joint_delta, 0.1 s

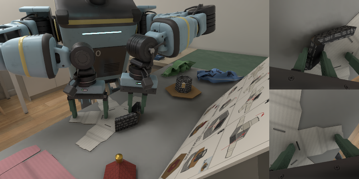R joints 119 35 -94 119 -96 87 -73, 424 -119 15, -1 -2 -100, -39 -92 2, 99. L joints 130 19 -103 98 98 -74 54, 488 27 36, -2 -9 -100, -40 -91 9, 30. Torso joints 317. Base. Camera 919 -150 337, -84 33 -44, 38 93 -1

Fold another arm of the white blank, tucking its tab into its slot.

R497489492489500507503501 L507472482491487487520499 T499
